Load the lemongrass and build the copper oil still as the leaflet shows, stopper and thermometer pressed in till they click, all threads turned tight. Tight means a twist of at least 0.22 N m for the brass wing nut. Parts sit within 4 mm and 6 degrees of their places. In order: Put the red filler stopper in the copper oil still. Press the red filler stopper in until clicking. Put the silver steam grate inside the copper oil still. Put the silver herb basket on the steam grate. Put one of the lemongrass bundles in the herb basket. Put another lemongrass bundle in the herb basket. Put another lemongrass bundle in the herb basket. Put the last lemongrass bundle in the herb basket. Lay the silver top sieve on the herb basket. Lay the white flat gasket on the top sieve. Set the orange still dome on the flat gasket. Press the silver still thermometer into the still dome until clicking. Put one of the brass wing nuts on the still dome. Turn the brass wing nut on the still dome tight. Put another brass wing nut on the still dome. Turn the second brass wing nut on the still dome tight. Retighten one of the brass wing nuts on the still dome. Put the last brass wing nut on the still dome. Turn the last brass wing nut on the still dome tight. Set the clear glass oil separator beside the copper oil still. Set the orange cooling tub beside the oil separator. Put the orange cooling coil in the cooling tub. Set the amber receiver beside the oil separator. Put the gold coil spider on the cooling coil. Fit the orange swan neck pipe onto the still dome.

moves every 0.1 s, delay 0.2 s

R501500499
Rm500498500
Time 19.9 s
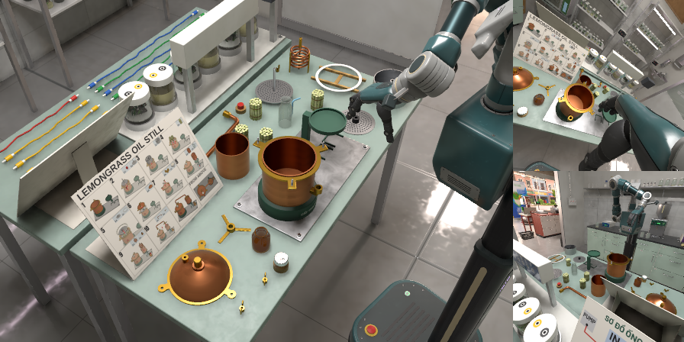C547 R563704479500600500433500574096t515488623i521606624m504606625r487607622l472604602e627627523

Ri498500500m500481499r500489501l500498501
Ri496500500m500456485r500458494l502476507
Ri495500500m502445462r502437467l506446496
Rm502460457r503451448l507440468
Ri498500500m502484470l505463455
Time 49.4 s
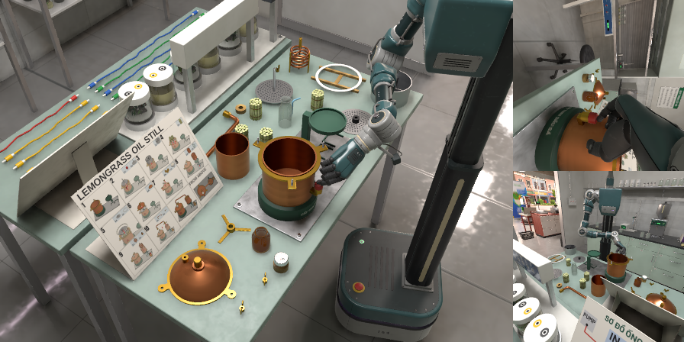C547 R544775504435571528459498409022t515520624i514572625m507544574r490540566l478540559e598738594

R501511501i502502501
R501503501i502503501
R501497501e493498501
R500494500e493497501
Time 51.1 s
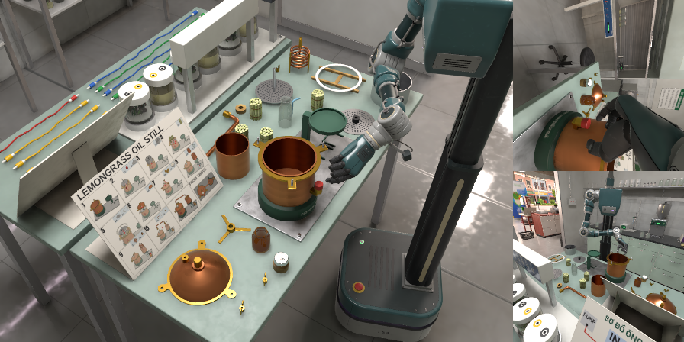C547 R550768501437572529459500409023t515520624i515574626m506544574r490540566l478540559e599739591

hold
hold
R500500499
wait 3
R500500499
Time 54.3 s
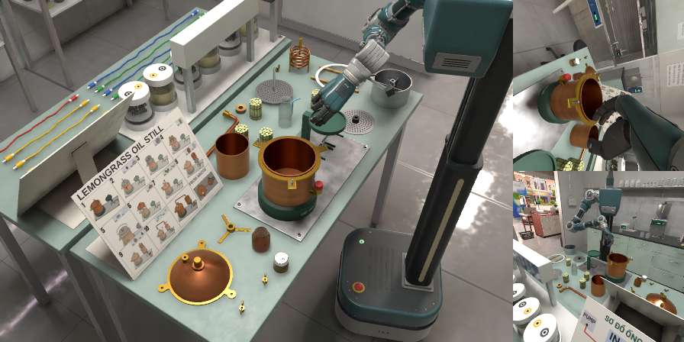C547 R540747543454585525448497415029t515524624i524568625m506569625r490540566l478540559e601723629

R486520546496504495500t500502500i499500500m500499500r499500500
R488523540497504495500i500501500r499500500
R491522532497503496500m500501501r500500501
R494517522498502497500
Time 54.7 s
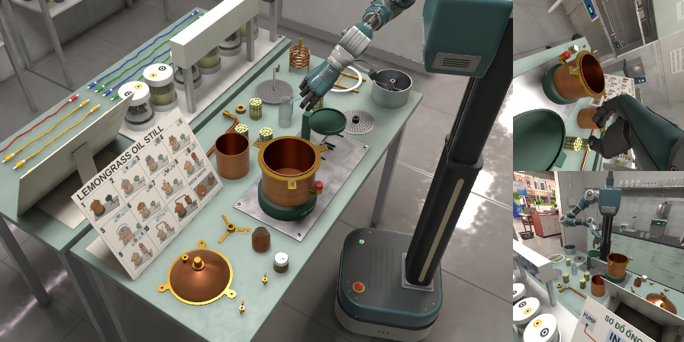C547 R534754563463590522443497418024t515527624i523566625m506566625r490540566l478540559e609711644

R496511514499501498500
R498506507
hold
R501501500500501500500
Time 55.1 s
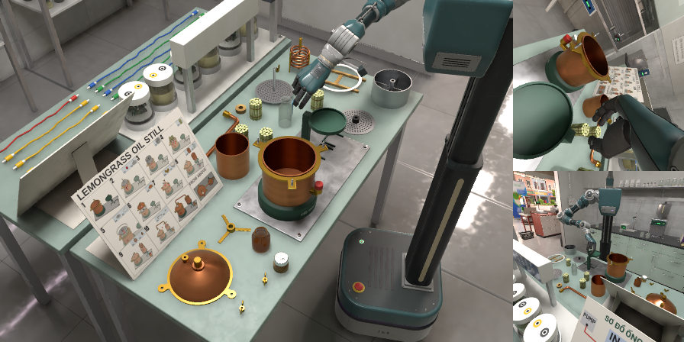C547 R532761573468592520441497420025t515527624i524567625m506567626r490540567l478540559e611707647

R501500499
hold
hold
Re510510494
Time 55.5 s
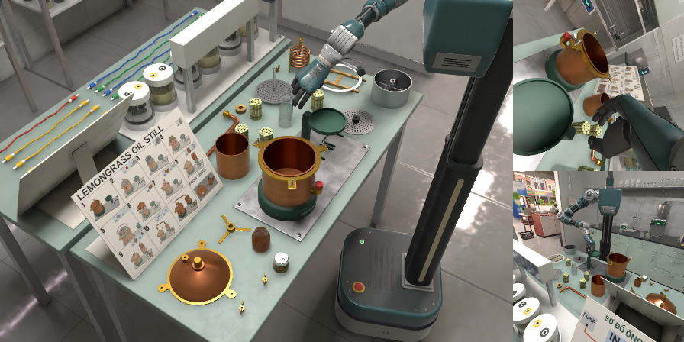C547 R532761573468593520440497420025t515527624i524567625m506567626r490540567l478540559e611707647

R501499498e518520487
Re521524483
Rr500500499e521523481
R500500499e521524479
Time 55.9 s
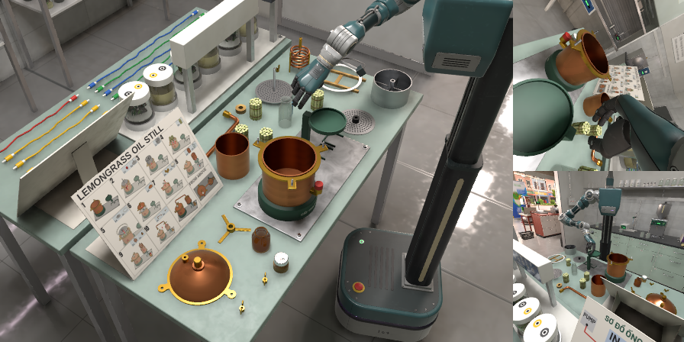C547 R532761573468593520440497420025t515527624i524567625m506567626r490540567l478540559e617714642

Re521524476
Re520524472
Re520524469
Re518521469
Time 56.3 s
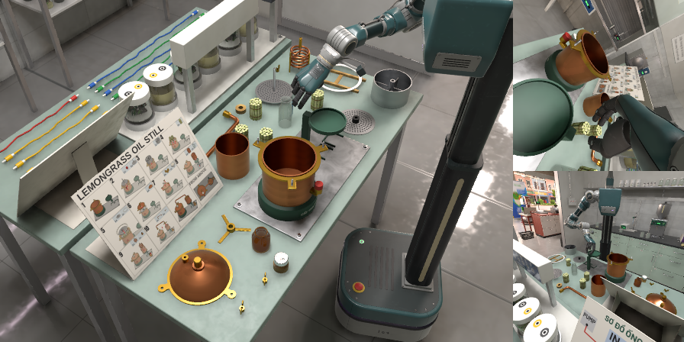C547 R532761573468593520440496420025t515527624i524567625m506567626r490540566l478540559e623722635

Re511512480
hold
hold
R498500505500500500500
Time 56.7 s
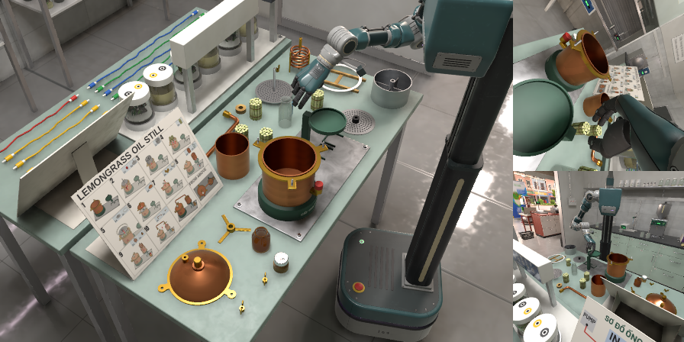C547 R532761573468593520440497420025t515527624i524567625m506567626r490540566l478540559e630730623

R497500511499501499500
R496501517499501498500
R495502521498502497500
R491504534497503496500
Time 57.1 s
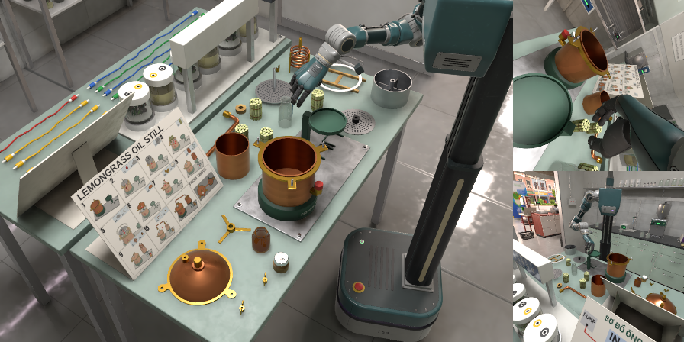C547 R531762577470593519439497420025t515527624i524567625m506567626r490540566l478540559e630728626

R487506547496504495500e495483523
R484506553495504494500e493482523
R484506553495504493500e491483520
R484505554496505493500
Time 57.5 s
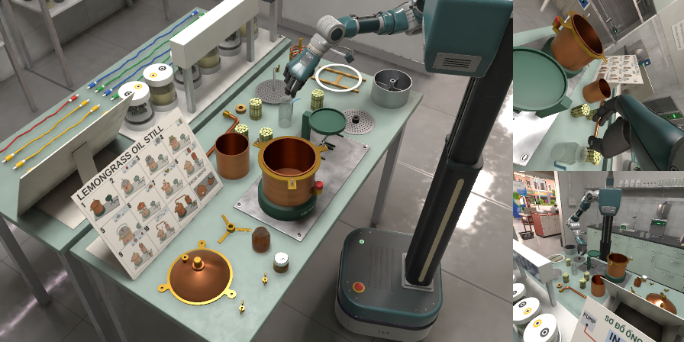C547 R527764593476596516436497423025t515527624i524567625m506567626r490540566l478540559e628724632

R485506553496505494500
R485506553495504494500
R485506554495504494500
R485506553496505493500
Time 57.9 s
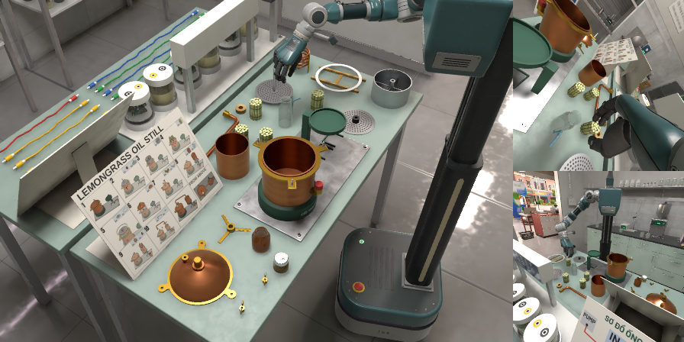C547 R521767616486599510431498428025t515527624i524567625m506567626r490540566l478540559e624717639

R485506551496505494500
R487508545496504495500
R489510537497503495500
R494513522
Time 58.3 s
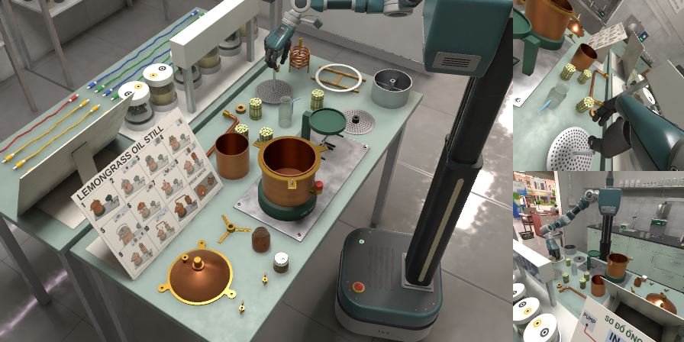C547 R514770641497600502425499433025t515527624i524567625m506567626r490540566l478540559e611714642

R498514509
R501509500
R502502499
hold
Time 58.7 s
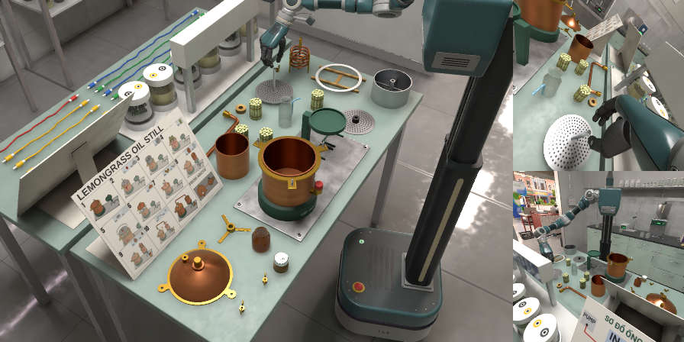C547 R512775647500600500425500434025t515527624i524567625m506567626r490540566l478540559e605714640

R501500499
hold
hold
hold
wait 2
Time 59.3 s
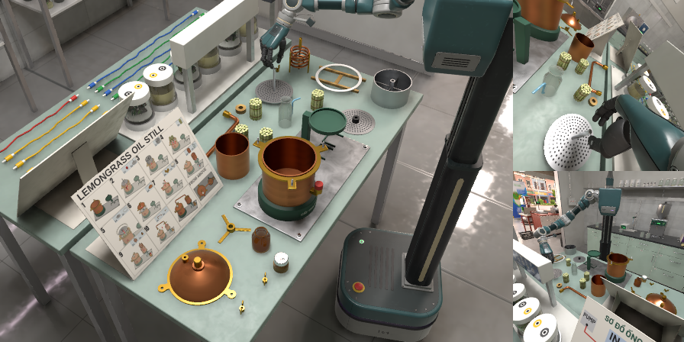C547 R513776647500600501425500434025t515527624i524567625m506567626r490540566l478540559e605714640

R502498499
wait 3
R501506499500500499500
R501513498499501499500
R501516498
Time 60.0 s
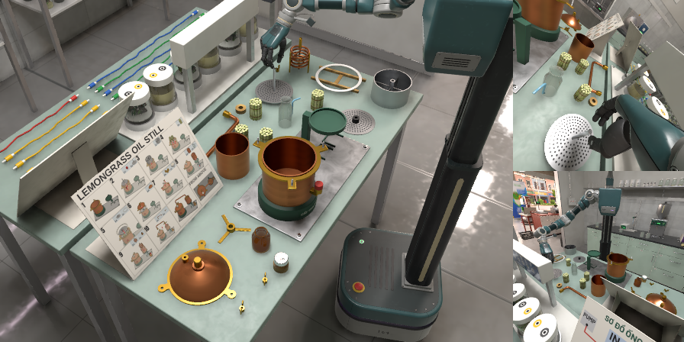C547 R513775647500600501425500434025t515527624i524567625m506567626r490540566l478540559e606714640

R501515498500500500500
R501511499
R501507498
hold
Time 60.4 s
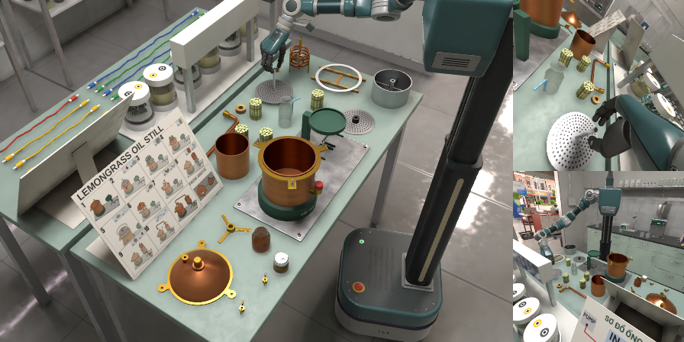C547 R513782647501600500424500435025t515527624i524567625m506567626r490540566l478540559e604716638

hold
R501499499
hold
Rt500503500i500498500m500497500
R501499499t500505500i500496500m500494500
Rt500505500i500496500
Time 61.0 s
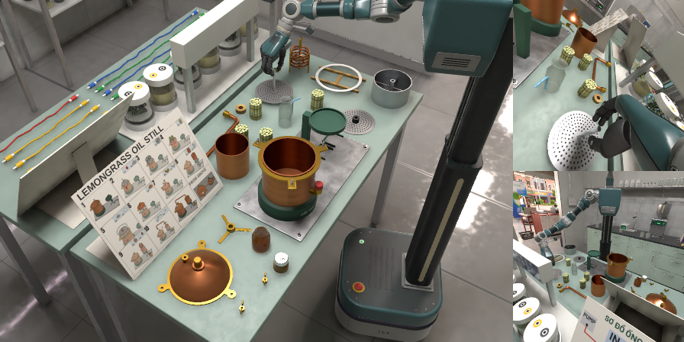C547 R513784647501600500424501435025t515527624i524567625m506567626r490540566l478540559e603716637

Rt500505500i500495500m500494500
Rt500504500i500495500m500494500
Rt500504500i500495500m500494500
Rt500505500i500495500m500494500
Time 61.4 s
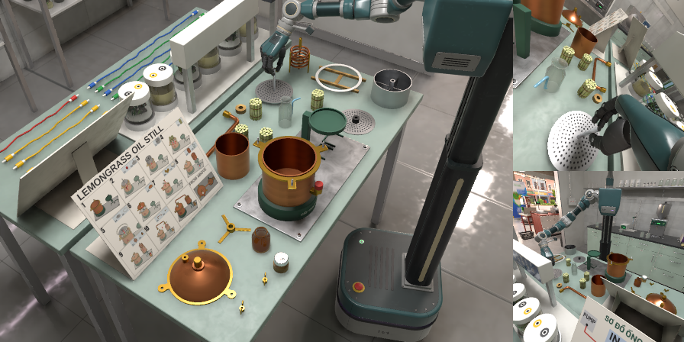C547 R513784647501600500424501435014t515532624i524562625m506561626r490540566l478540559e603716637

Rt500505500i500495500m500494500
Rt499500500i500495500m500499499
Ri500495500
Rt500506498i499499499m500495498
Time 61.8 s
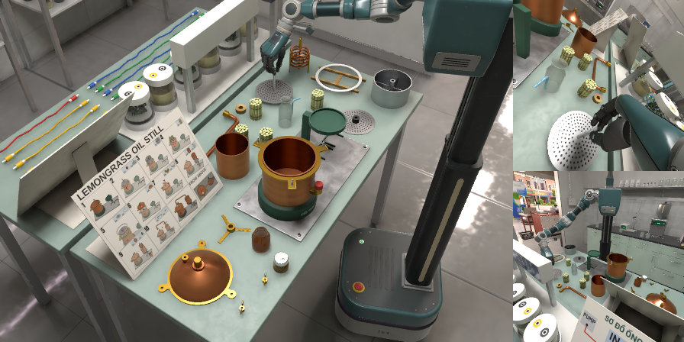C547 R513784647501600500424501435004t515536625i524556625m506555627r490540566l478540559e603716637

Rt501510497i499499499m500493498r500500498l501500499
Rt501514496i499497498m499491497r500500497l501500497
Rt501510497i499498499m499494497r500500497
Rr500500497l500500498
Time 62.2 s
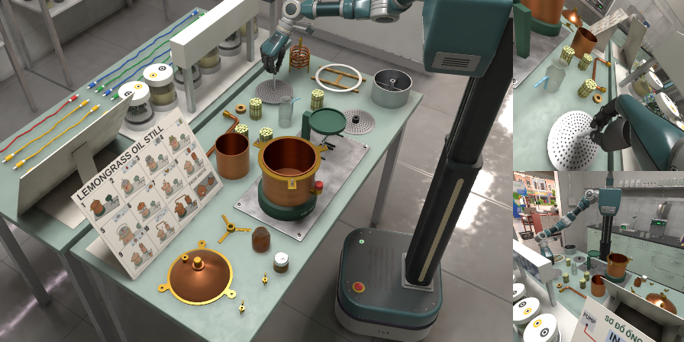C547 R513784647501600500424501435002t515536625i523553625m507554626r490540565l479540559e603716637

Rm500494497r500500497l500500498
Rr500500497l500501498
hold
Ri500497499r500501497l500501498
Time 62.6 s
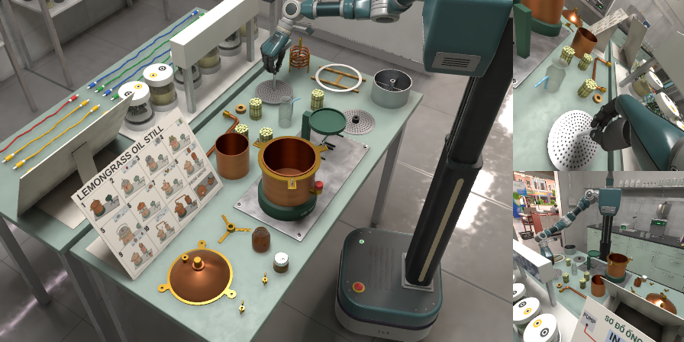C547 R513784647501600500424501435001t516538624i523554625m506553626r490540561l479540556e603716637

R501497498
R501488498
R501476497r500501499l500501498
R501465490
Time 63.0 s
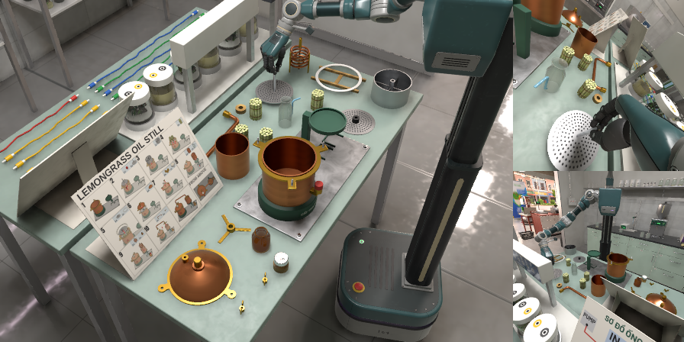C547 R513782647501600500424501435000t516538624i524554625m506553626r490541558l478541553e604716638

R503459480
R503455470t500510497m500494497r499501499
R503454465t500511496i499496498
R502454464t500512496m500493497r500501499
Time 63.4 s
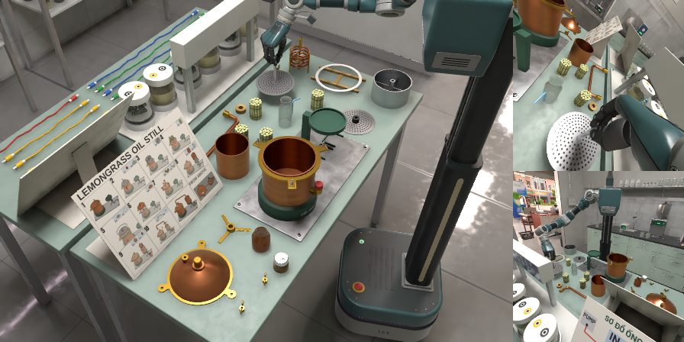C547 R513766640500600500424501435000t517538624i524554625m506553626r490542557l478542551e609713642

R502454463m499493497r500501499
R503456461
R503458458
R503463455
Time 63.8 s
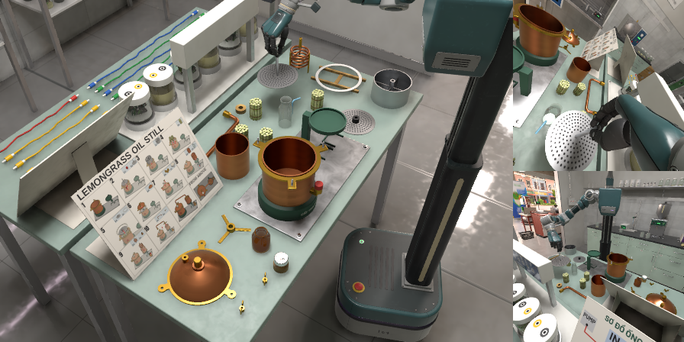C547 R514747624500600501424501435000t517539624i524555625m506552626r490543556l478542551e611710645

R504468451
R504475447
R504481445
R504486443
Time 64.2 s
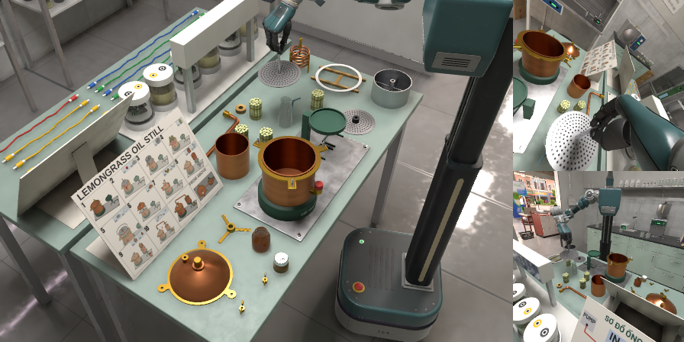C547 R515735607500600500424501435000t517540624i524555625m506551626r490543556l478542551e607709644

R504489442
R504492442
R505492442
R505492442e473513470
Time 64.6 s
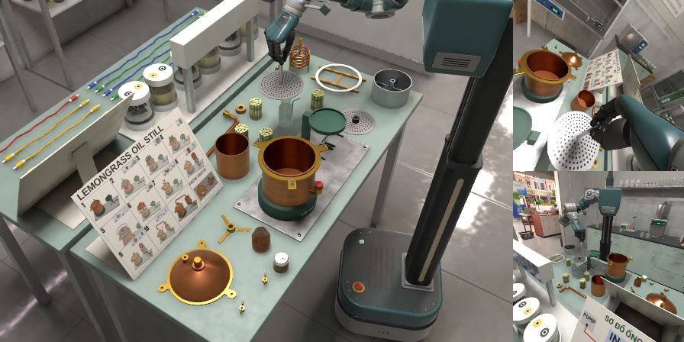C547 R515730583501600500424501435000t517540624i524555625m506549625r490543556l478542551e598713638

R505493442e472513466
R504494441
R504494442
R505495442
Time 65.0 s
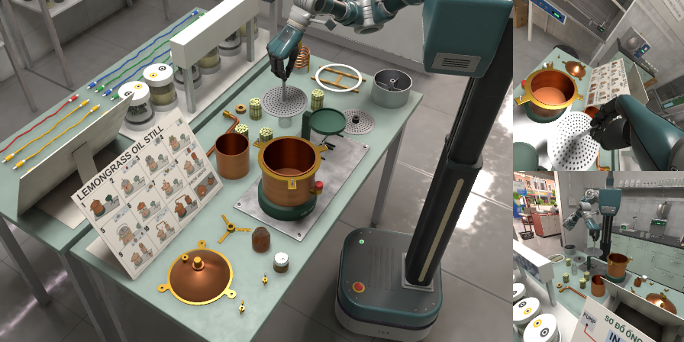C547 R517727556501600500424501435000t517540624i524555625m506549624r490543556l478542551e583720622

R505497442
R505498441
R505499442e475493466
R505502449e479491472
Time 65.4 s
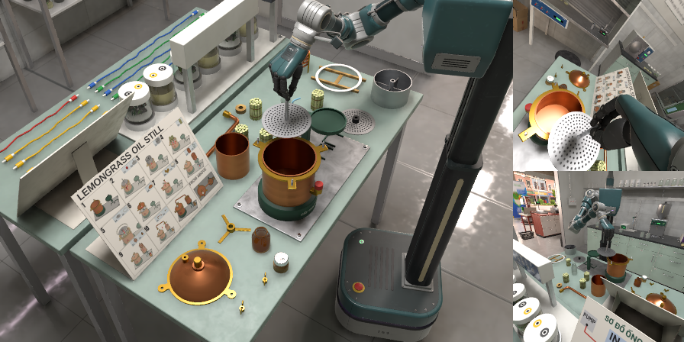C547 R518726531501600500424501435000t517541624i524555625m506548624r490543556l478542551e573722605

R503505459
R503510474500500500500
R502513488
R502509497
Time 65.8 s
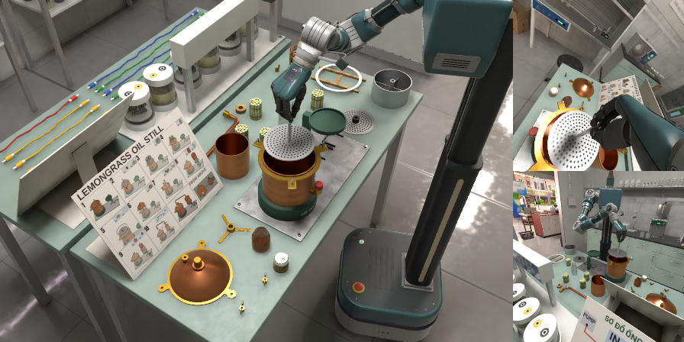C547 R519729514501600501424501435000t517541624i524555625m506548624r490543556l478542551e567720594

R501503500
hold
hold
hold
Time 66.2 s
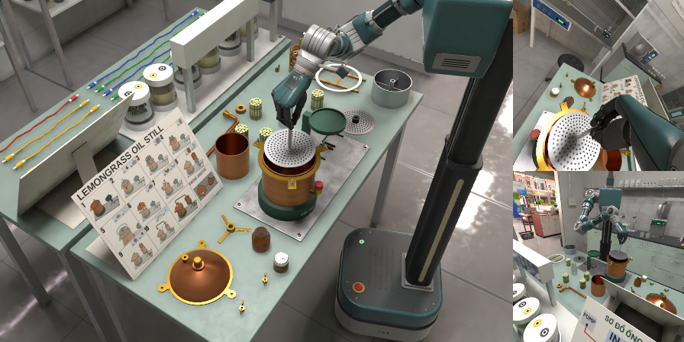C547 R519731513501600501424501435000t517541624i524555625m506548624r490543556l478542551e568721594

R503501501497500501500
R504504504494500502500
R503507504495500502500
R502508501
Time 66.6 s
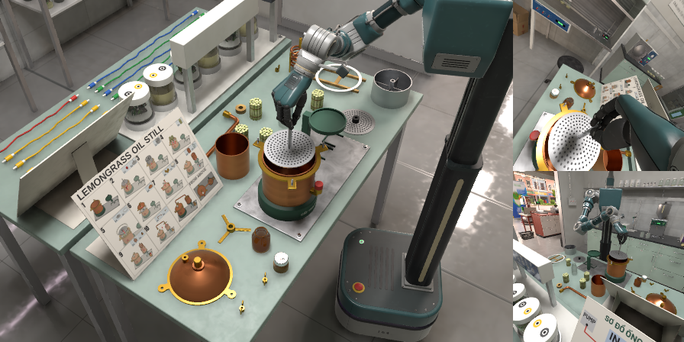C547 R519732514500600496424497435000t517541624i524555625m506548624r490543556l478542551e571723597

R501509499
R501508498
hold
hold
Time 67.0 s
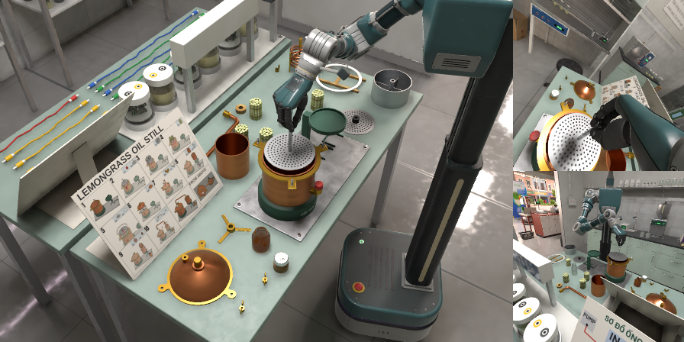C547 R519736514499600495424495435000t517541624i524555625m506548624r490543556l478542551e573725598

hold
hold
hold
R501502499
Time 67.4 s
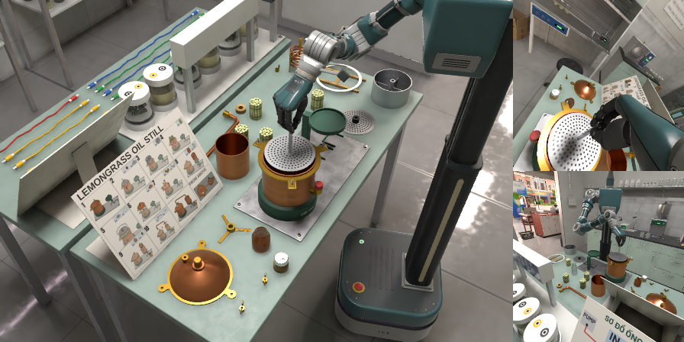C547 R519736514499600495424495435000t517541624i524555625m506548624r490543556l478542551e574725598

R501505499
R501506499
R500506499
R500506499
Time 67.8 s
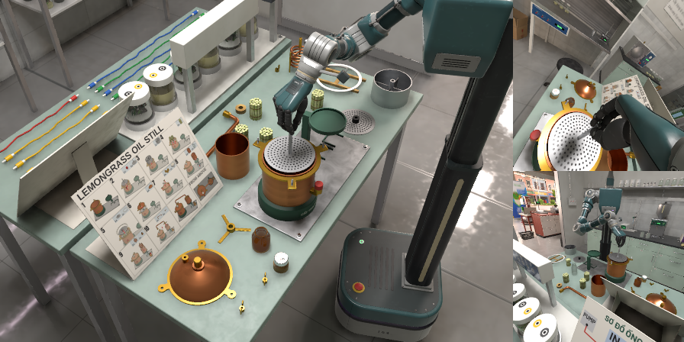C547 R519738514499600495424496435000t517541624i524555625m506548624r490543556l478542551e574725598

R501506499
R501505499
R501504499
R501502499
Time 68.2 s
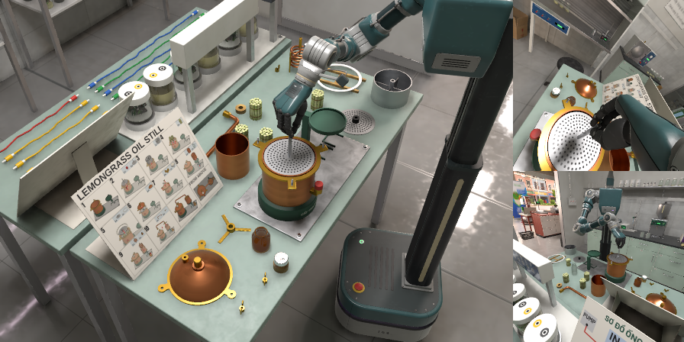C547 R519740514499600495424496435000t517541624i524555625m506548624r490543556l478542551e575726599

hold
hold
hold
hold
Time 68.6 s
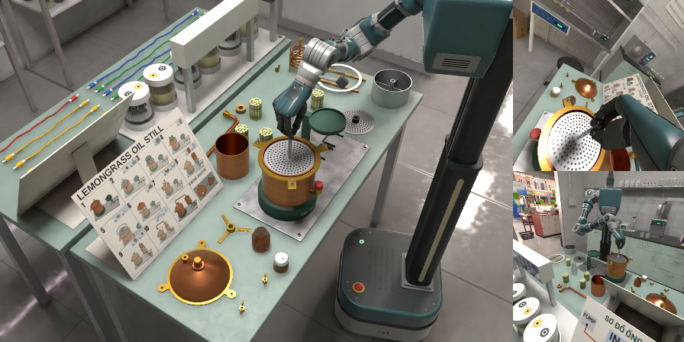C547 R519741514499600495424495435000t517541624i524555625m506548624r490543556l478542551e576726599

R501504498
R501509498499500500500
R502513499
R502514499
R501518499
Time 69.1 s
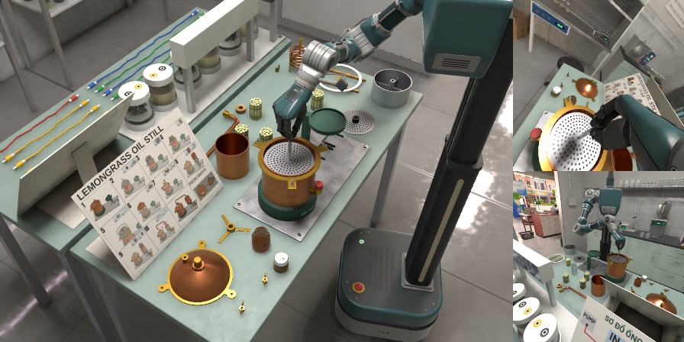C547 R519745514499600494424495435000t517541624i524555625m506548624r490543556l478542551e578727599

R500524499
R501530499
R501533499
R501531499
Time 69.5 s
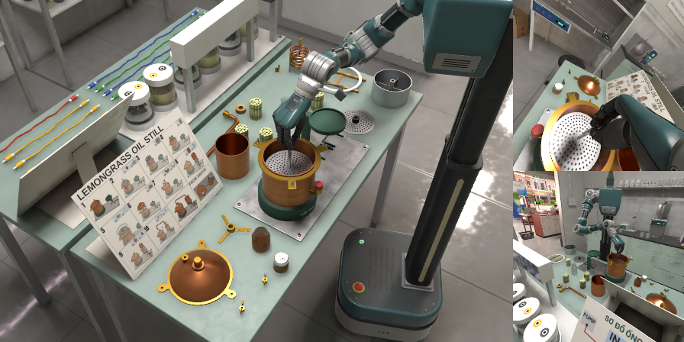C547 R519753514499600494424495435000t517541624i524555625m506548624r490543556l478542551e580729600

R501526500
R501519499
R501512499
R501505499
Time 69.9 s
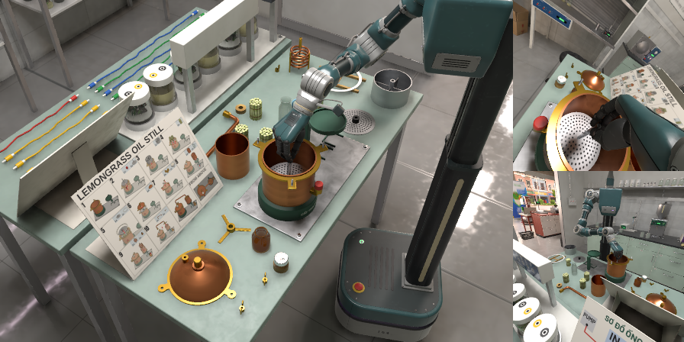C547 R519767514499600494424495435000t517541624i524555625m506548624r490543556l478542551e586732600

R501501499
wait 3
R501501499t499507497i498495498m500500499r500500501
Rt499499499i499501499m501507500r500498503l500500502
Rt498490500i500508500m501514501r500499505l501497505
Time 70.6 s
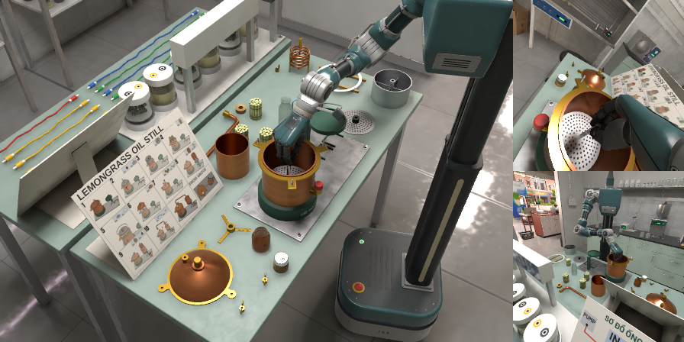C547 R519768514499600494424495435000t517541624i524556625m506548624r490543556l478542551e586732600

Rt498487501i500509500m501515502r500499505l501497507
Ri500508501m500516503
Ri499504501m500511502r500500502l500500504
Ri499501500m500503500r500500502
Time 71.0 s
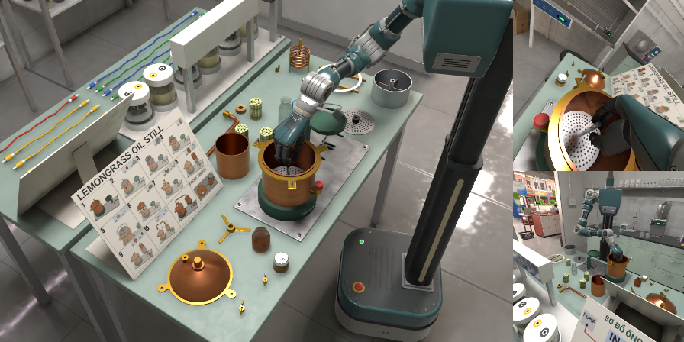C547 R519768515499600494424495435020t515530624i524565625m506564625r490541562l479539558e586732600

Rr500500502
Rm500497499r500500502
Rm500498500
Rm500499500r500499501
Rr500499501
hold
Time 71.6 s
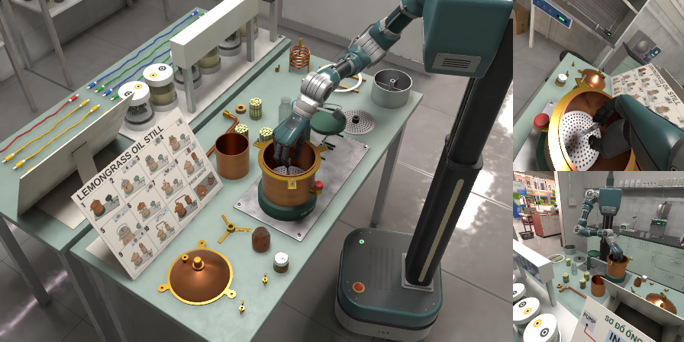C547 R520768514499600494424495435023t515527624i523566625m506566625r490541565l478539560e586732600

hold
hold
R500500499
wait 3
R501487499t500495500i500505500m500505500
R501474503
R501468518500499500500
R503469534500498500500
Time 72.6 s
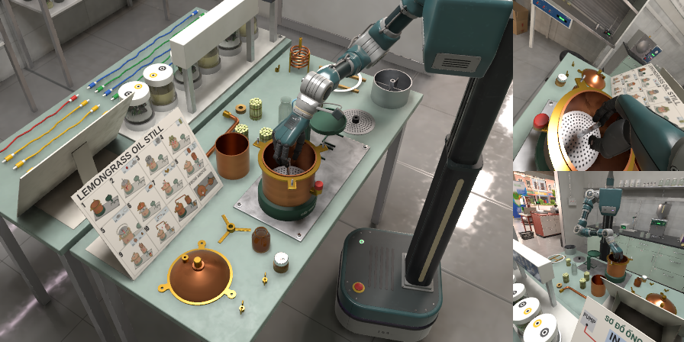C547 R519765515499600494424495435028t515525624i523569625m506568625r490540566l478539560e585731600

R507471545501498500500
R512474549501497500500
R517479549e515481548
R521484549501498499500e522479548
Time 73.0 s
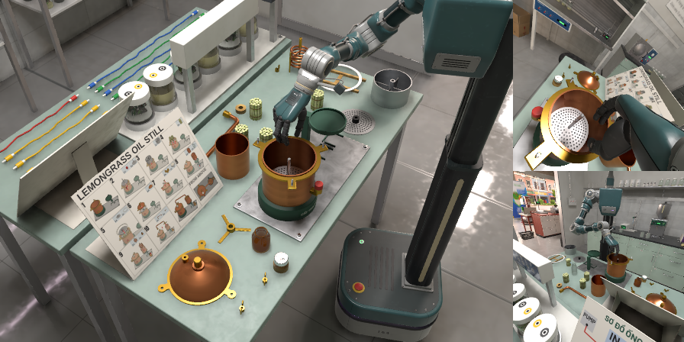C547 R521752530498600494426495433033t515523624i523571625m506571625r490540566l478539560e587726616

R527490547501497499500
R531494545501497499500
R536500543501498499500
R539504540501498500500
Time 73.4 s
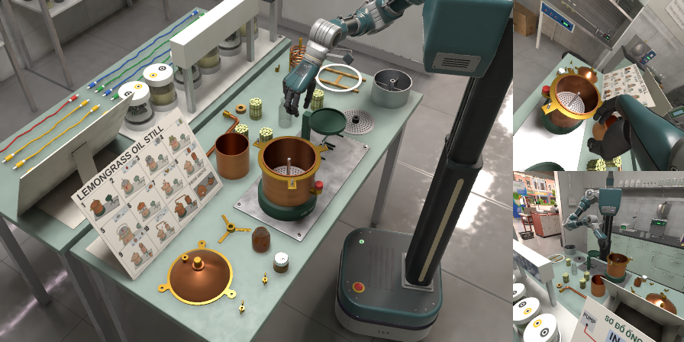C547 R531746551499600495429495430033t515523624i523571625m506571625r490540566l478539560e600717635

R542510536501497500500
R544515532501497499500
R545520526500498499500
R545522520500498500500
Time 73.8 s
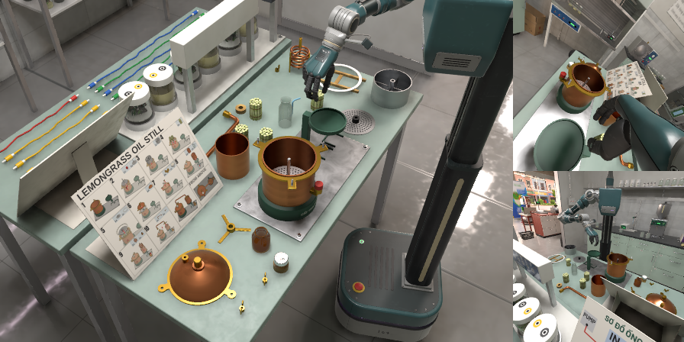C547 R548748568499600496431496428033t515523624i523571625m506571625r490540566l478539560e621703651

R539522514501498500500
R531518509
R521513504501499499500
R513508502
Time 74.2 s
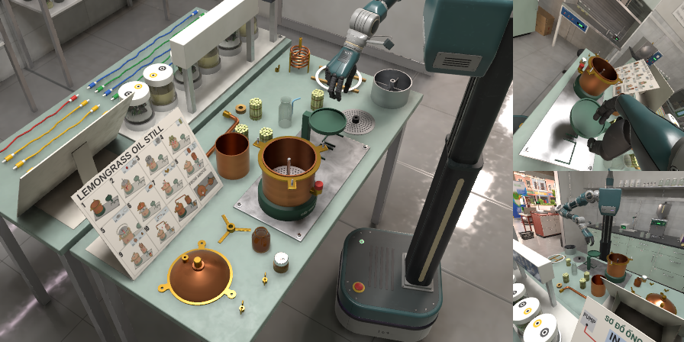C547 R566757576499600496433497426033t515523624i523571625m506571625r490540566l478539560e634690656

R506504501
hold
hold
hold
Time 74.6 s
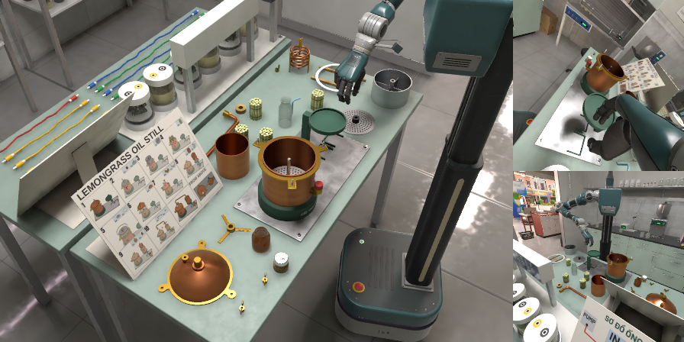C547 R571760577500600497434498425033t515523624i523571625m506571625r490540566l478539560e635687657

R500500498
Re509506497
Re516511494
Re519514491
Re520515489
